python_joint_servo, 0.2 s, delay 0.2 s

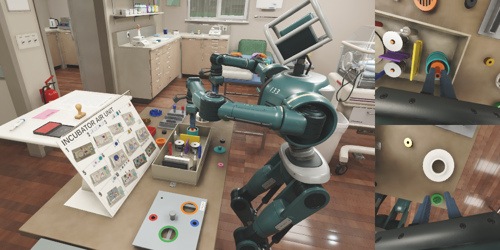R joints 94 89 -80 122 98 -101 14, 331 -388 156, 0 1 -100, 34 -94 -1, 31. L joints 93 -5 -93 73 -86 88 -110, 438 -109 97, 0 0 -100, -15 -99 0, 12. Torso joints 372. Base. Camera 377 952 630, 7 -89 -45, -100 -9 2
right.servo_j([1.636, 1.545, -1.400, 2.131, 1.707, -1.767, 0.249])
right.gripper.move(0.031)
left.servo_j([1.626, -0.094, -1.617, 1.269, -1.500, 1.538, -1.927])
left.gripper.move(0.012)
torso.move(0.372)
base.move(0.000, 0.000, 0.000)

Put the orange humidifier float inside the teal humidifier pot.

left.servo_j([1.616, -0.095, -1.624, 1.268, -1.507, 1.529, -1.928])
left.gripper.move(0.009)
